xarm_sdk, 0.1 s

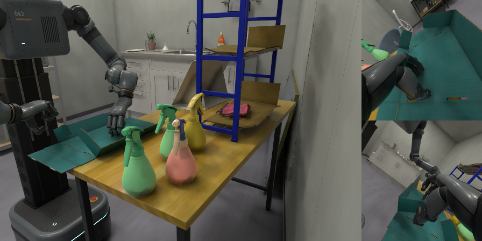R 380 -162 103, -7 58 -81, -8 81 58, 29, tips 18 15 108, 27 78 109, 6 44 75, -13 40 66. L 478 64 18, 1 0 -100, -34 94 0, 54, tips 17 -11 123, 27 -84 124, 6 -79 124, -16 -82 121. Base. Camera 1250 -613 413, -53 78 -34, 83 56 -1
right.set_servo_cartesian([379.6, -162.2, 102.7, 144.4, -0.6, -173.8])
right.set_gripper_position(258)
right.move_thumb(17.7, 15.2, 107.7)
right.move_index(26.8, 77.6, 109.3)
right.move_middle(5.6, 44.0, 74.6)
right.move_ring(-13.1, 39.9, 66.4)
left.set_servo_cartesian([477.8, 64.3, 18.3, -180.0, 0.5, -160.0])
left.set_gripper_position(478)
left.move_thumb(17.0, -11.0, 123.0)
left.move_index(26.9, -83.5, 124.1)
left.move_middle(5.6, -79.4, 123.9)
left.move_ring(-15.7, -81.7, 120.8)
base.move(0.0, 0.0, 0.0)

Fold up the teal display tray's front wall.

right.set_servo_cartesian([379.4, -210.0, 86.7, 145.7, -1.0, -182.0])
right.set_gripper_position(255)
right.move_thumb(17.1, 14.7, 107.5)
right.move_index(26.9, 78.1, 109.3)
right.move_middle(5.6, 44.1, 75.1)
right.move_ring(-13.2, 39.9, 66.5)
left.set_servo_cartesian([474.8, 68.1, -0.7, -180.4, 0.1, -160.2])
left.set_gripper_position(341)
left.move_thumb(16.6, -17.7, 123.3)
left.move_index(26.9, -79.9, 124.3)
left.move_middle(5.6, -79.8, 124.2)
left.move_ring(-15.8, -81.7, 120.8)
